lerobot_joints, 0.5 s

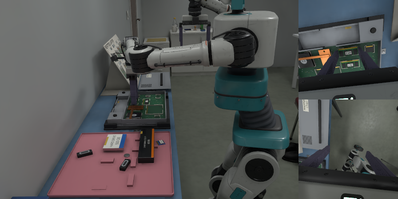R joints 141 86 -110 124 -69 112 -65, 299 -379 219, 0 0 -100, -96 -29 0, 128. L joints 83 7 -84 72 82 -92 81, 508 -2 40, 0 0 -100, 29 -96 0, 69. Torso joints 354. Base. Camera 19 1152 503, 32 -88 -35, -94 -32 -4
{"right_j1.pos": 140.5, "right_j2.pos": 85.5, "right_j3.pos": -110.4, "right_j4.pos": 124.0, "right_j5.pos": -69.0, "right_j6.pos": 112.4, "right_j7.pos": -64.7, "right_grip.pos": 100, "left_j1.pos": 82.7, "left_j2.pos": 7.1, "left_j3.pos": -84.4, "left_j4.pos": 71.5, "left_j5.pos": 81.5, "left_j6.pos": -92.0, "left_j7.pos": 80.7, "left_grip.pos": 54, "t1.pos": 353.6, "forward.pos": 0.0, "left.pos": 0.0, "turn_left.pos": 0.0}

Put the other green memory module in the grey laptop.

{"right_j1.pos": 140.5, "right_j2.pos": 85.5, "right_j3.pos": -110.4, "right_j4.pos": 124.0, "right_j5.pos": -69.0, "right_j6.pos": 112.4, "right_j7.pos": -64.7, "right_grip.pos": 100, "left_j1.pos": 82.3, "left_j2.pos": 7.2, "left_j3.pos": -84.4, "left_j4.pos": 71.7, "left_j5.pos": 81.2, "left_j6.pos": -91.6, "left_j7.pos": 80.8, "left_grip.pos": 51, "t1.pos": 353.5, "forward.pos": 0.0, "left.pos": 0.0, "turn_left.pos": 0.0}
